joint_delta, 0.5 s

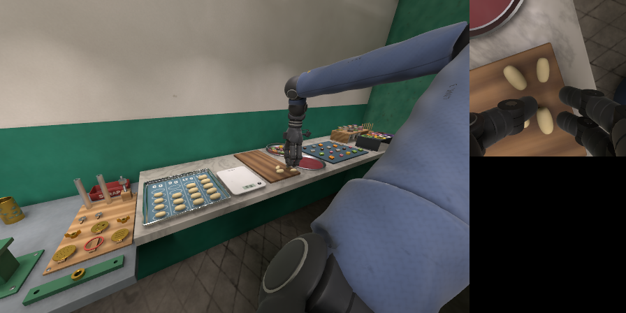R joints 32 137 -45 109 -73 35 -44, 275 -837 77, 1 1 -100, -63 78 0, 21, tips 0 -23 176, 15 21 178, -15 21 178. Torso joints 373. Base. Head -56 22. Camera 102 -84 406, 52 -77 -38, -83 -56 0

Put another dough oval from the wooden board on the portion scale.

R507500466480505491477501t500500500i500500500m500500500 B500500500
